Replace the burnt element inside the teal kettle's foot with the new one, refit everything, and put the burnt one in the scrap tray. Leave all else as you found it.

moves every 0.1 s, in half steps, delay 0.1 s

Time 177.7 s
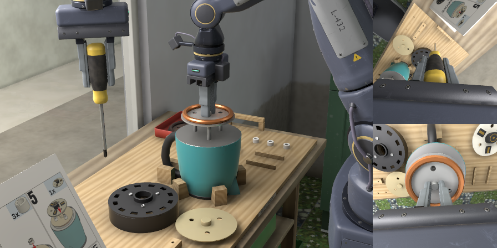C522 R508617544499600500549501587015e576521530 L460575472501600499401501489029e537516458

hold
hold
R504498501
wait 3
R503498503
R503500503499500499500
R503504503
R503508500
R503508500
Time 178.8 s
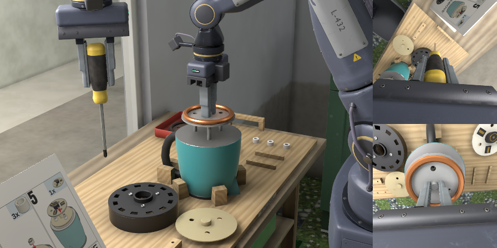C522 R508618544500600499549501587015e575521530 L460575472501600499401501489029e537516458

R503508500
R503508500
R503508500
R503508500
R503508500
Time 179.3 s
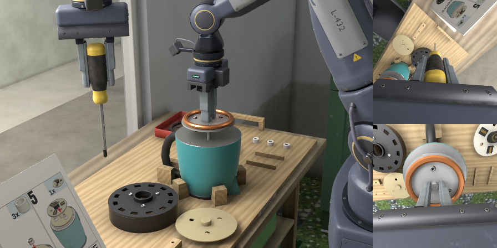C522 R508621544500600499549501587015e574522530 L460575472501600499401501489029e537516458

R503508500
R503508500
R501508501
R501508501
R503508500
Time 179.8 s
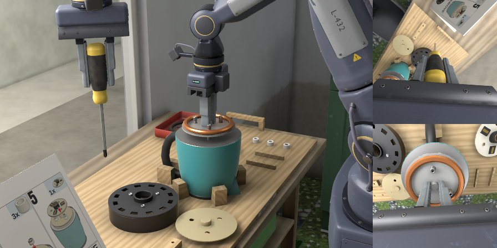C522 R508624544500600499549501587015e573523530 L460575472501600499401501489029e537516458

R504508501
R504508501
R503508500
R503508500
R503508500
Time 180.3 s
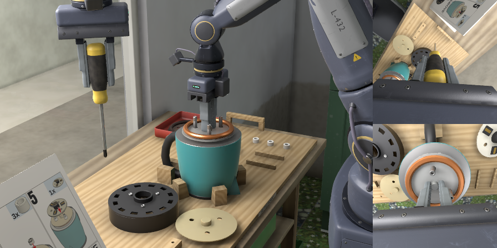C522 R508627544500600499549501587015e572524530 L460575472501600499401501489029e537516458

R503506500
hold
hold
R503498500
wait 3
R503498500500500500510
hold
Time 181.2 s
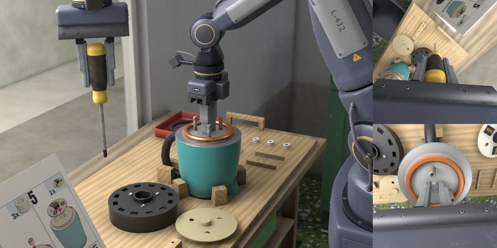C522 R508628544500600499549501587015e571524530 L460576472501600499401501489029e537516458

hold
hold
R501492501
R503474503
R503452497500500500514
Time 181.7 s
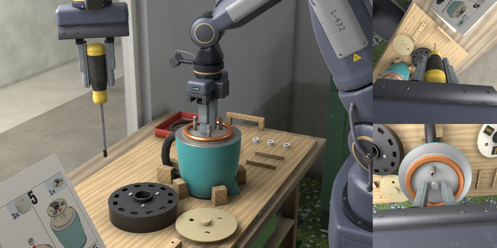C522 R508626544500600499549501587025e572524530 L460576472501600499401501489029e537516458

R502430486
R500430465
R496460431500498500500
R493486403
R495500394
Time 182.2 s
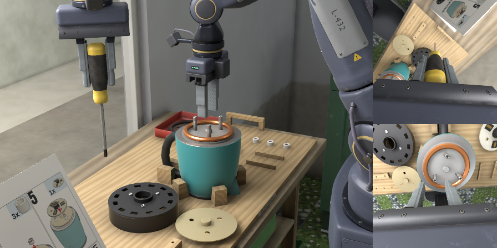C522 R507613533500600499548500588039e577520527 L460575472501600499401501489029e537516458

R495506394500498500500
R495516397e491520442
R496534405
R497558421
R498578441500498500500
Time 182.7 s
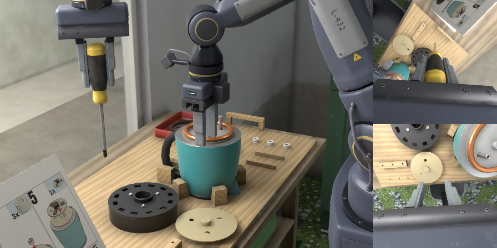C522 R505619506501600500547500588039e576524512 L460575472501600499401501489029e537516458

R500592465
R501598484
R503600494
R503588500
R504566501
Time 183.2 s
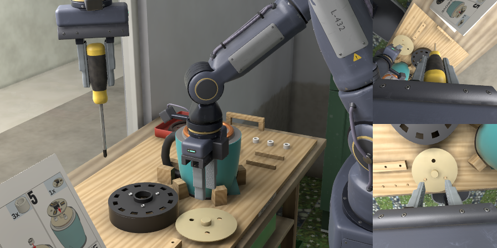C522 R505647499501600500547499589039e565538505 L460576472501600499401501489029e537516458

R503544503
R503520500
R503504500
hold
hold
R501512501
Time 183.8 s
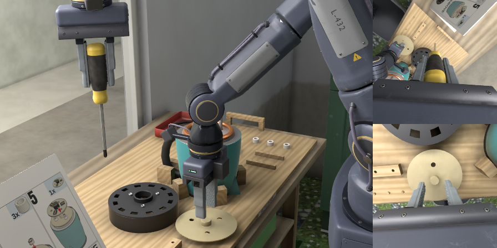C522 R505653499501600500547500588039e562542504 L460575472501600499401501489029e537516458

R501524501
R503526500500502503500
R503520500
R503516500
R501510501
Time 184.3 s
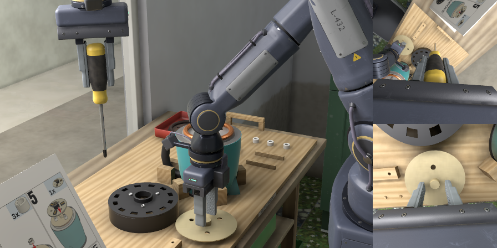C522 R505658499499600500547500588039e561544503 L460576472501600499401501489029e537516458

R501504501
hold
R503498500500500500475
hold
hold
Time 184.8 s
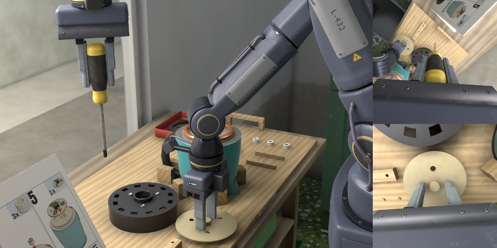C522 R505660499500600500547500588039e560545503 L460575472501600499401501489029e537516458

hold
hold
hold
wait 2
R501480501
R501458501e516480498
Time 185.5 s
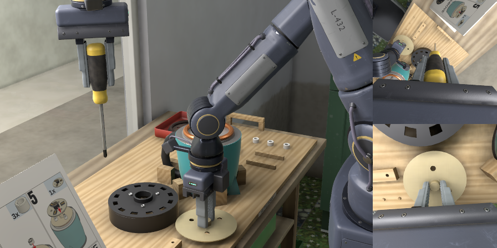C522 R505660499500600500547500588021e560545503 L460576472501600499401501489029e537516458

R503434500e527466501
R504418501e530458506
R503404500e534454510
R503400503e534456513
R503398508e534458516
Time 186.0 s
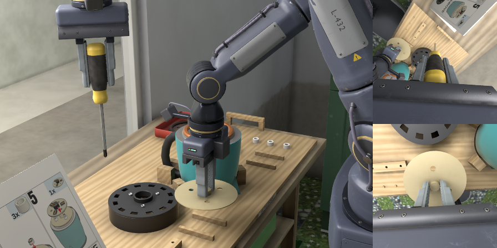C522 R505636499499600500547500588021e570533505 L460576472501600499401501489029e537516458

R502404521e532462522
R504412539e526464530
R506426561e522468537
R508450582
R510474592
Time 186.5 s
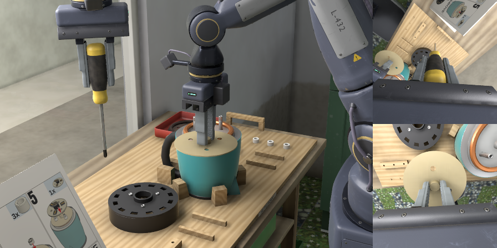C522 R505616509499600500547500588021e576524512 L460576472501600499401501489029e537516458

R510492600500502500500
R510504600
R510510597
R510508589
R508506570501502501500
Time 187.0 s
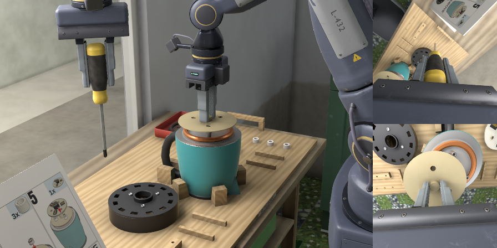C522 R507616537500600500548500588021e576521528 L460576472501600499401501489029e537516458

R506504549
R505502527
hold
hold
hold
hold
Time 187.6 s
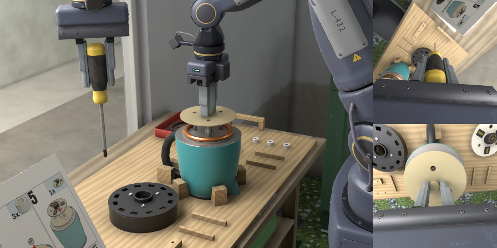C522 R508617544499600500549500587021e576521531 L460575472501600499401501489029e537516458

hold
R503500500499500499500
R503504500
R503506500
R503508500
R503508500
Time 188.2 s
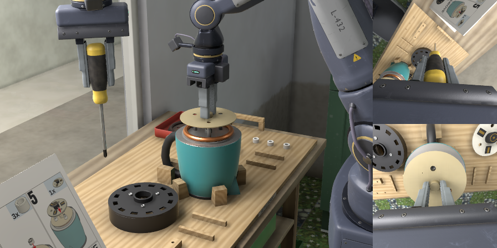C522 R508618544500600500549500587021e575521531 L460575472501600499401501489029e537516458

R503508500
R503508500
R503508500
R501508501
R501508501
